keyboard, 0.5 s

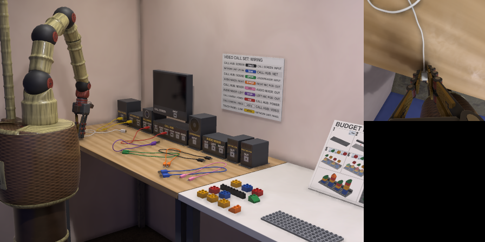R -579 620 2465, -10 98 -16, 88 1 -48, 18. Base. Camera 1451, 0 21 98, 100 0 0

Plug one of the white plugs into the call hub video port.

> d39 r95 w23 e25 x18
